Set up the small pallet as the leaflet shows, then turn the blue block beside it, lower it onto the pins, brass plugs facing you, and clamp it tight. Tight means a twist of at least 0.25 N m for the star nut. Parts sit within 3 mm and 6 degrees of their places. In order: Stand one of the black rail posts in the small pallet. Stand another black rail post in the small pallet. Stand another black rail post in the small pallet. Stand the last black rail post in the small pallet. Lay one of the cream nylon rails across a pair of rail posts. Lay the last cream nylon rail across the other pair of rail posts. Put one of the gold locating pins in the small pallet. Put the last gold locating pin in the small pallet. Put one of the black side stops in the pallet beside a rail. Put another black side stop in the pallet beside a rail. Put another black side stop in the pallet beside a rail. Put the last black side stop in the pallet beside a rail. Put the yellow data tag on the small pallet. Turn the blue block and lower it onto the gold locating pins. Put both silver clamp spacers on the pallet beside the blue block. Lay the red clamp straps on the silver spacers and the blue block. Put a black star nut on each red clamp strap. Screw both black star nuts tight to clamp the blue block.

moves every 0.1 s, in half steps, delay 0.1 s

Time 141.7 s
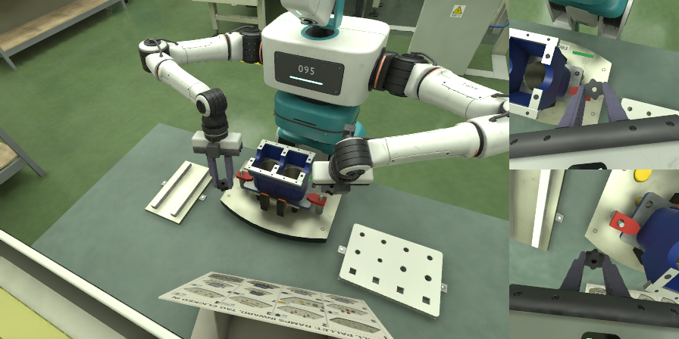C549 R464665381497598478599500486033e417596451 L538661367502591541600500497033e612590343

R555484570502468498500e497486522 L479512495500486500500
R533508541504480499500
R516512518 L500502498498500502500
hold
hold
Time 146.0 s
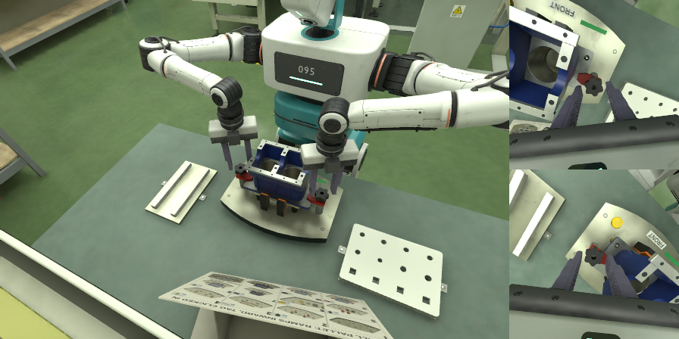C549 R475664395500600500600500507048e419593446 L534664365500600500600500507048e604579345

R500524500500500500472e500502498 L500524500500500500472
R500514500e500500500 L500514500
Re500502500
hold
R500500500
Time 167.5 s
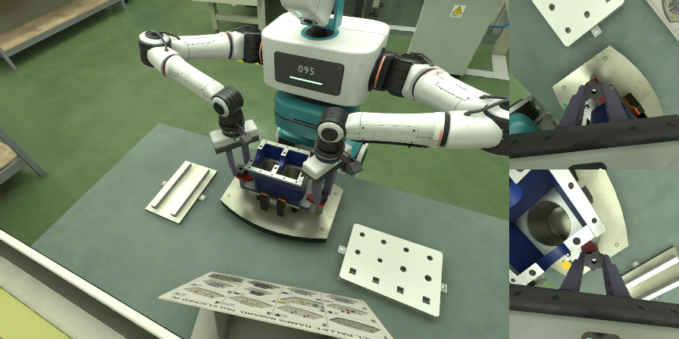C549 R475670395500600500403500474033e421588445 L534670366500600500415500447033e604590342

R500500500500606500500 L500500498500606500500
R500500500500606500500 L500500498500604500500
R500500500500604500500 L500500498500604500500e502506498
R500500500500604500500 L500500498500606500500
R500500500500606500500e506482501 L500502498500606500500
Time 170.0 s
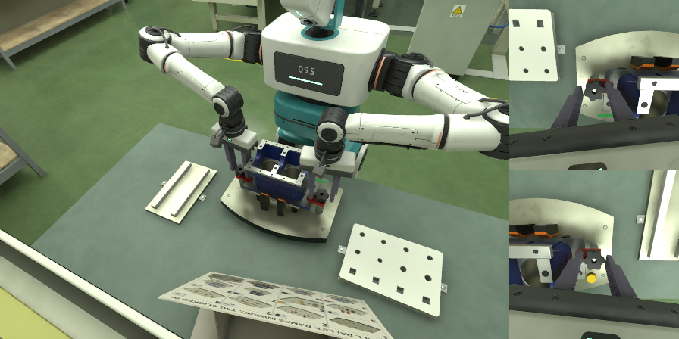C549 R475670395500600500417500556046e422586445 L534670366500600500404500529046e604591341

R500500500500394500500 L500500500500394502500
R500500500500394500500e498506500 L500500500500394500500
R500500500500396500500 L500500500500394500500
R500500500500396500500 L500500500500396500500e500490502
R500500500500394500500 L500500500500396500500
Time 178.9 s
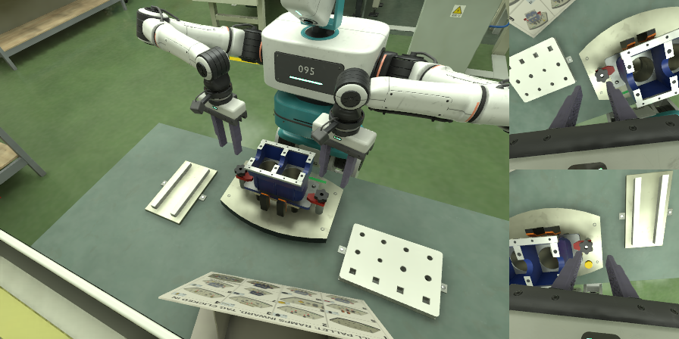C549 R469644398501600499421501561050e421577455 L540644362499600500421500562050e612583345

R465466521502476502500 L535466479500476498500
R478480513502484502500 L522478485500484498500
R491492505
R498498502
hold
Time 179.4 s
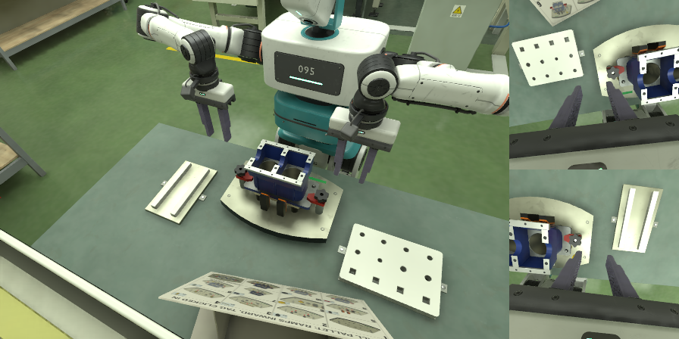C549 R462638402500600500412500547050e418577463 L547638358499600500412499548050e621583349

L500500500
hold
hold
hold
hold
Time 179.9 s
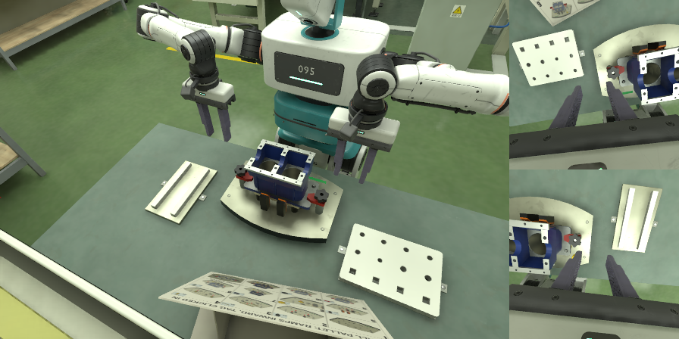C549 R462638402500600500412500547050e418577463 L547638358500600500412500548050e621583348

hold
hold
hold
hold
hold
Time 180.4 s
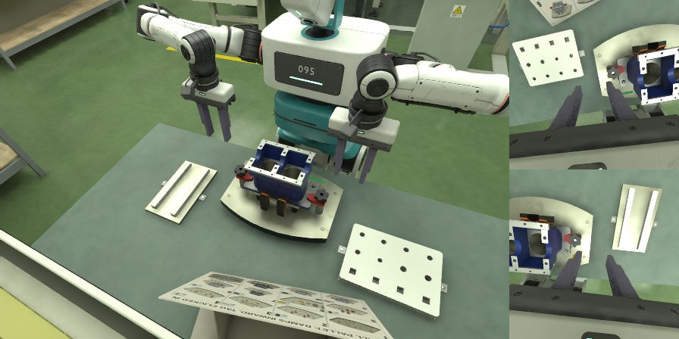C549 R462638402500600500412500547050e418577463 L547638358500600500412500548050e621583348

done
